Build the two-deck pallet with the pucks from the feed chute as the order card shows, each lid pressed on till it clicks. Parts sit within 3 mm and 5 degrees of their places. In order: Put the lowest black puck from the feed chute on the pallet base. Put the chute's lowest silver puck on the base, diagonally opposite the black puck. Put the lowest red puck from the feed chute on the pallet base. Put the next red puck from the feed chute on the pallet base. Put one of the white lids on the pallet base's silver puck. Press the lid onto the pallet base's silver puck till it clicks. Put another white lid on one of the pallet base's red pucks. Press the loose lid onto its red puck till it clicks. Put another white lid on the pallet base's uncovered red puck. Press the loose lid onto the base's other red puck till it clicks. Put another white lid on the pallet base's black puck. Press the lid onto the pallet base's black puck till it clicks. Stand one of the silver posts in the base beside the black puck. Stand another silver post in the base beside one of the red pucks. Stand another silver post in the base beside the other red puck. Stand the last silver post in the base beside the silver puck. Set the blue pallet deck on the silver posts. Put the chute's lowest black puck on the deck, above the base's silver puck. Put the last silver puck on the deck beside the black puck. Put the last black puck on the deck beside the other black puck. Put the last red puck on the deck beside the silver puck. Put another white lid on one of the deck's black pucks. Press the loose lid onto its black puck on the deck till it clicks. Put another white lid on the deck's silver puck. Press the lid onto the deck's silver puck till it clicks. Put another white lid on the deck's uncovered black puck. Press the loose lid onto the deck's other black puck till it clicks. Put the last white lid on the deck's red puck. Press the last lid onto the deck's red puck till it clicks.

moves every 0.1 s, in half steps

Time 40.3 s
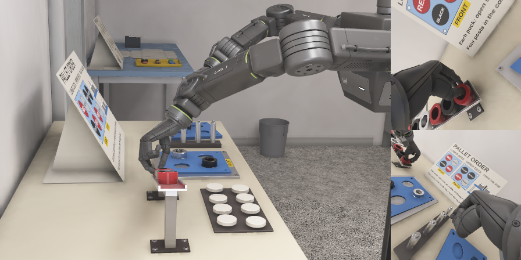C515 R502589645487596475411478460000t517537567i514540605m505537562r492534556l481532550e575531720 L479606546503595470599500511003t513470604i521455605m505455605r492466554l482467549e555531518

L504494495l501500498
L503484497r500500498
L502472504i497507497r500500498l500500498
L505448519
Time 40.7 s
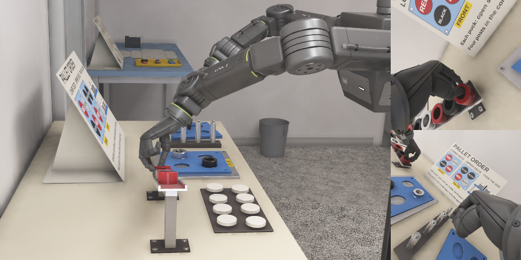C515 R502589645487596475411478460000t517537567i514540605m505537562r492534556l481532550e575531720 L479604546503595470599500511003t513470604i521455606m505455605r492466552l483467547e556530518

L511428540503500500500r500500498l500500498
L525426567507500501500t500487496i498508497m500504498r500500498e500458516
L539442590513500500500t501486495r500500498l500499498e498462522
L554468607517500501500t501485495i498509497m500505497r500499498e493474528
